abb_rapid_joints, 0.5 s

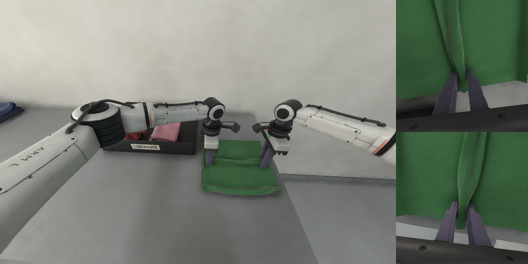R joints 79 40 -89 81 85 -86 -51, 515 -243 18, -7 0 -100, 100 4 -7, 19. L joints 83 5 -96 65 90 -83 -27, 502 -7 18, -6 -1 -100, -100 -4 6, 19. Torso joints 337. Base. Head 6 43. Camera 151 8 512, 73 7 -68, 10 -100 0
T_ROB_R: MoveAbsJ [79.2,39.8,-89.0,80.8,85.2,-85.9,-51.3], vmax, fine, tool0;
T_ROB_R: g_MoveTo 19.3;
T_ROB_L: MoveAbsJ [83.0,4.5,-95.7,65.1,89.6,-82.7,-26.9], vmax, fine, tool0;
T_ROB_L: g_MoveTo 18.8;
Set_torso [337.1];
Set_base [0.0,0.0,0.0];
Set_head [5.7,43.0];

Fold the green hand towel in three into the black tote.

T_ROB_R: MoveAbsJ [79.1,37.8,-88.8,76.7,85.4,-86.0,-53.4], vmax, fine, tool0;
T_ROB_R: g_MoveTo 5.7;
T_ROB_L: MoveAbsJ [82.4,2.8,-95.2,59.8,90.2,-83.2,-30.6], vmax, fine, tool0;
T_ROB_L: g_MoveTo 6.8;
Set_base [0.1,0.0,0.0];
Set_head [5.8,42.9];
